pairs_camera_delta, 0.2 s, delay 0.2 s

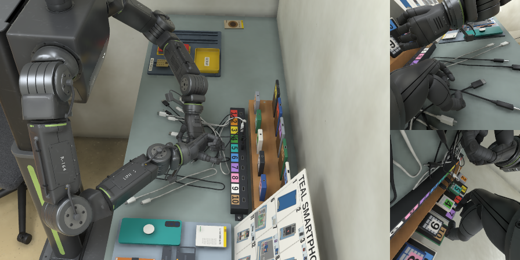R 87 68 1349, 97 26 -5, 22 -69 69, 13, tips 14 21 91, 14 58 91, 5 37 63, -9 34 55, -18 32 50. L -40 58 1470, -41 78 48, -46 -63 63, 14, tips 14 -20 90, 14 -58 92, 5 -37 63, -8 -34 55, -18 -33 50. Base. Camera 1109, 0 -71 -71

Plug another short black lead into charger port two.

R: position x=+0 y=+0 z=+0 grip=+1 thumb thumb_x=+0 thumb_y=-1 thumb_z=+0 index index_x=+0 index_y=+0 index_z=+0 middle middle_x=+0 middle_y=+0 middle_z=+0 ring ring_x=+0 ring_y=+0 ring_z=+0 little little_x=+0 little_y=+0 little_z=+0 | L: position x=-16 y=-2 z=+3 rotation rx=+0.0 ry=+6.4 rz=+4.8 grip=-4 thumb thumb_x=+0 thumb_y=-2 thumb_z=-1 index index_x=+0 index_y=+3 index_z=+0 middle middle_x=+0 middle_y=+0 middle_z=+0 ring ring_x=+0 ring_y=+0 ring_z=-1 little little_x=+0 little_y=+0 little_z=-1 | base forward=+0 left=+0 turn_left=+0.0
